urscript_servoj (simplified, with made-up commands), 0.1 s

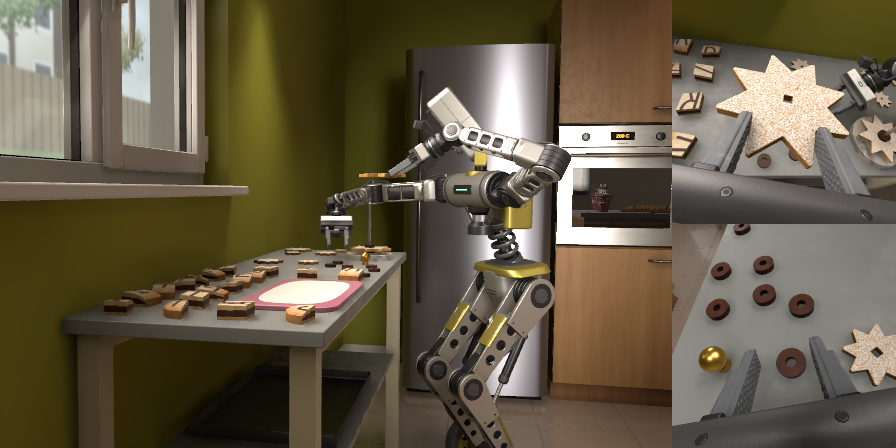R joints 85 49 -94 91 -57 44 -50, 527 -100 885, 20 74 -64, 96 -27 0, 48. L joints 135 73 -103 125 -78 50 19, 435 172 1124, 65 -55 -53, -65 -76 0, 61. Torso joints 320. Base. Camera 1254 1985 1072, -33 -94 -5, -95 33 1
right: servoj([1.4914, 0.8504, -1.6350, 1.5875, -0.9938, 0.7619, -0.8690])
right: rq_move(143)
left: servoj([2.3518, 1.2668, -1.8036, 2.1860, -1.3663, 0.8807, 0.3259])
left: rq_move(115)
set_torso([0.320])
set_base([0.000, 0.000, 0.0000])

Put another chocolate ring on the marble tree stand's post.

right: servoj([1.4690, 0.8349, -1.6382, 1.5752, -1.0011, 0.7428, -0.8787])
left: servoj([2.3516, 1.2677, -1.8034, 2.1863, -1.3668, 0.8798, 0.3257])
left: rq_move(120)
set_base([0.000, 0.000, 0.0001])
